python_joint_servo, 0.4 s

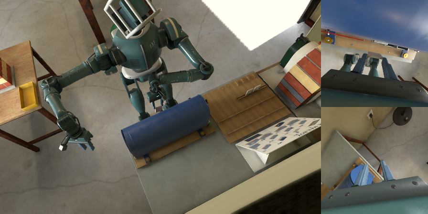R joints 121 78 -109 93 -87 85 48, 473 -474 1067, 29 0 -96, -53 -83 -16, 36. L joints 76 13 -86 119 65 -95 103, 334 -34 921, 21 -9 -97, -1 -100 9, 44. Torso joints 391. Base. Camera 939 -190 2023, -47 13 -87, 42 90 -9
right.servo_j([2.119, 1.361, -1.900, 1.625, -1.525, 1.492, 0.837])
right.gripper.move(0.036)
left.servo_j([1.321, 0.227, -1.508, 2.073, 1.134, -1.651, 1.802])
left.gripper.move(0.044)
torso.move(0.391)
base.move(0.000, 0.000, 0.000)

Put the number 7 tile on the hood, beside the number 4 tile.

right.servo_j([2.118, 1.361, -1.900, 1.625, -1.525, 1.491, 0.836])
left.servo_j([1.321, 0.226, -1.508, 2.072, 1.133, -1.651, 1.802])
left.gripper.move(0.038)
base.move(0.004, -0.011, 0.000)
